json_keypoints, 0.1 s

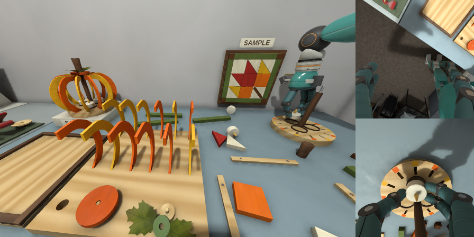R 366 -605 40, -16 0 -99, -24 -97 3, 30, tips 0 -23 145, 12 25 146, -12 24 146. L 299 371 316, 0 0 -100, 0 -100 0, 126, tips 0 75 145, 12 -74 147, -12 -74 147. Base. Head -25 29. Camera 190 -39 234, 79 -37 -48, -43 -90 0
{"right": {"points": [385.0, -605.5, 158.1, 372.0, -580.7, 38.8, 360.1, -629.4, 40.5], "thumb": [0.0, -22.6, 145.5], "index": [11.5, 25.4, 146.3], "middle": [-11.5, 24.1, 146.2]}, "left": {"points": [298.7, 370.8, 436.3, 299.4, 297.6, 316.4, 299.0, 443.7, 316.2], "thumb": [0.0, 75.1, 145.4], "index": [11.5, -74.0, 146.6], "middle": [-11.5, -74.0, 146.6]}, "base": [0.0, 0.0, 0.000], "head": [-0.441, 0.499]}

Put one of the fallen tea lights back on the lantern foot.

{"right": {"points": [380.1, -606.9, 150.7, 366.9, -588.8, 31.5, 358.5, -623.0, 32.4], "thumb": [0.0, -15.6, 142.7], "index": [11.5, 19.8, 145.5], "middle": [-11.5, 18.6, 144.6]}, "left": {"points": [298.9, 371.0, 436.3, 299.6, 297.7, 316.4, 299.2, 443.8, 316.2]}, "base": [0.1, 0.2, 0.000]}
